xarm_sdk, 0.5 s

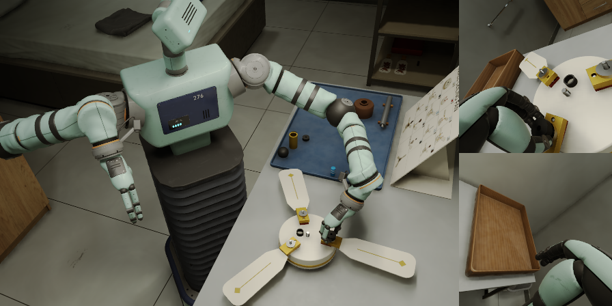R 470 -240 1231, 0 0 -100, 100 0 0, 81, tips 13 -10 103, 18 89 104, 3 90 105. L 535 249 901, 0 1 -100, -23 97 1, 19, tips 13 -24 104, 19 -57 105, 4 -55 105. Base. Camera 1167 -215 1938, -71 21 -67, 37 92 -10
right.set_servo_cartesian([470.3, -240.4, 1231.2, 179.9, 0.0, 90.0])
right.set_gripper_position(850)
right.move_thumb(12.6, -10.3, 103.3)
right.move_index(17.8, 89.0, 104.3)
right.move_middle(3.4, 89.6, 105.3)
left.set_servo_cartesian([534.6, 249.1, 900.7, 179.4, 0.0, -166.9])
left.set_gripper_position(203)
left.move_thumb(12.6, -24.2, 103.8)
left.move_index(18.7, -56.6, 105.2)
left.move_middle(3.8, -55.5, 104.5)
base.move(0.0, 0.0, 0.0)

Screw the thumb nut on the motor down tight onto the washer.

right.set_servo_cartesian([470.8, -240.5, 1231.1, 179.8, 0.0, 90.0])
left.set_servo_cartesian([534.8, 248.3, 900.0, 180.1, -0.2, -229.6])
left.set_gripper_position(63)
left.move_thumb(12.5, -25.8, 103.0)
left.move_index(17.4, -55.7, 104.8)
left.move_middle(3.6, -55.6, 104.6)
